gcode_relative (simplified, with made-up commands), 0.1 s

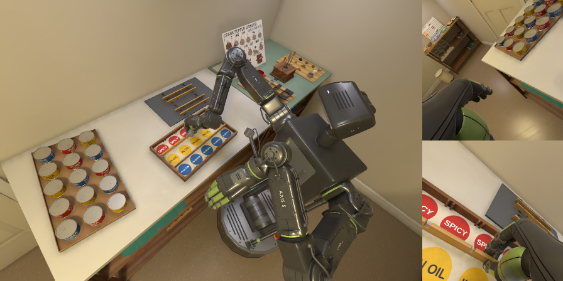R 400 -380 45, 0 -6 -100, 39 -92 6, 2, tips 15 38 124, 24 54 126, 6 56 125, -10 41 57, -21 39 55. L 425 29 246, 0 0 -100, -100 0 0, 96, tips 15 12 123, 21 -106 124, 4 -106 125, -13 -107 122, -28 -104 102. Base. Camera 626 220 851, -31 -52 -80, -92 37 12

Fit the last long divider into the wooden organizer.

T1 G91 G1 X0.0 Y0.0 Z0.0 A0.0 B0.0 C0.0 S0.0
